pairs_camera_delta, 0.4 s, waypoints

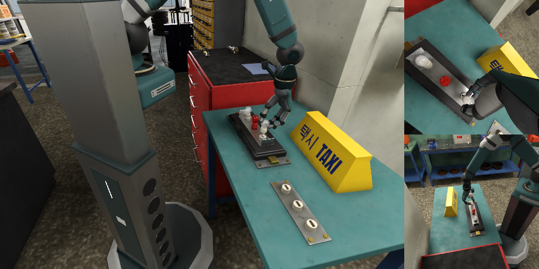R 224 -45 752, -57 74 36, 80 40 45, 21, tips 15 29 124, 21 64 126, 4 65 125. Base. Camera 499, -3 -83 -56

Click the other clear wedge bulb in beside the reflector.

position x=+1 y=+6 z=+5 rotation rx=+0.0 ry=-1.2 rz=-0.8 grip=-15 thumb thumb_x=+1 thumb_y=+10 thumb_z=-2 index index_x=-1 index_y=-7 index_z=-2 middle middle_x=+0 middle_y=-4 middle_z=-1 | base forward=+0 left=+0 turn_left=+0.0
